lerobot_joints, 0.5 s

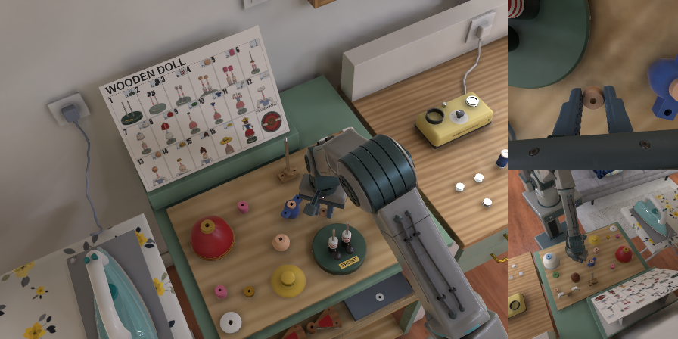R joints -1 43 -15 105 18 35 32, 554 -90 44, -1 0 -100, 84 54 -1, 23. Torso joints 492. Camera 71 355 1201, 50 -28 -82, -60 -79 -10
{"j1.pos": -1.2, "j2.pos": 42.9, "j3.pos": -15.2, "j4.pos": 105.1, "j5.pos": 18.4, "j6.pos": 35.0, "j7.pos": 31.9, "grip.pos": 21, "t1.pos": 492.2}

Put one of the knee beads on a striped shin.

{"j1.pos": -5.6, "j2.pos": 26.0, "j3.pos": -19.5, "j4.pos": 113.9, "j5.pos": 12.3, "j6.pos": 42.9, "j7.pos": 33.3, "grip.pos": 16, "t1.pos": 492.2}
